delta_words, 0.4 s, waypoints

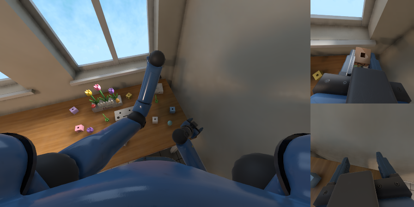R 264 638 261, 65 57 51, 62 0 -79, 72. L -9 422 620, -8 60 79, 100 0 10, 37. Base. Head 0 56. Camera 1492, 0 83 56, 100 0 0

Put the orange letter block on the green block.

R right 0 L down 150 close 13 B500500500
